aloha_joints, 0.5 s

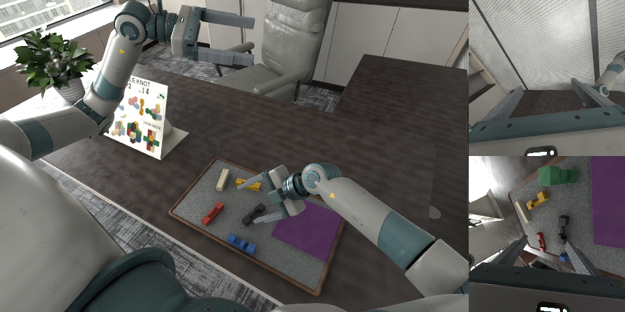R joints 50 43 -75 110 -91 54 74, 477 -42 83, -12 68 -72, -40 -70 -60, 102. L joints 53 30 -27 123 -111 62 -6, 624 27 506, 48 -85 -21, -87 -44 -21, 128. Torso joints 778. Base. Camera 98 -269 746, 57 40 -72, 51 -86 -8
[0.926, 0.532, -0.473, 2.154, -1.935, 1.089, -0.096, 1.00, 0.869, 0.749, -1.303, 1.923, -1.590, 0.934, 1.289, 0.79, 0.778, 0.000, 0.000, 0.000]

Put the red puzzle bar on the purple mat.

[0.926, 0.533, -0.473, 2.155, -1.935, 1.089, -0.096, 1.00, 0.974, 0.582, -1.333, 1.756, -1.460, 1.183, 0.449, 0.79, 0.779, 0.000, 0.000, 0.000]
